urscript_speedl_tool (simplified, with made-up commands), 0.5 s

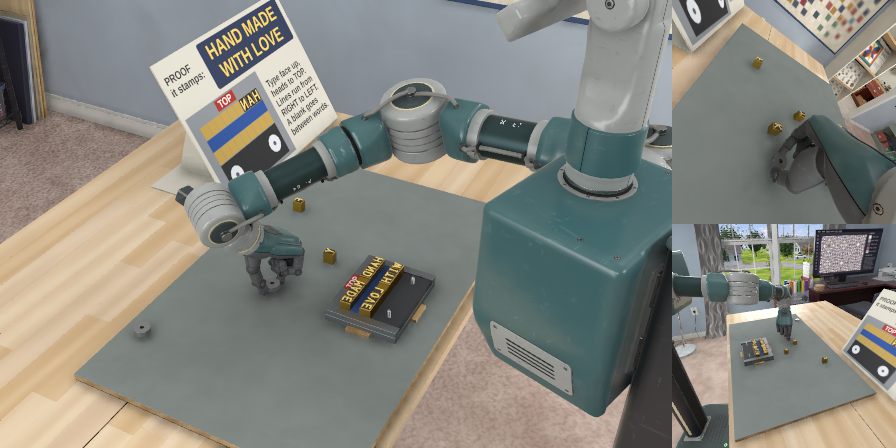R -105 857 1049, 1 100 3, 73 -3 69, 11, tips 15 27 125, 16 61 125, 6 44 71, -10 40 63, -21 39 56. Camera 885, 0 58 82, 100 0 0

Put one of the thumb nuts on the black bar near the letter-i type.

speedl(in_tool([-0.018, 0.022, -0.078, 0.00, 0.00, -0.16]), a=5)
rq_move(255)
set_thumb([0.000, -0.003, 0.001])
set_index([0.000, 0.004, 0.001])
set_middle([0.000, 0.001, -0.008])
set_ring([0.000, 0.002, -0.008])
set_little([-0.001, 0.001, -0.005])
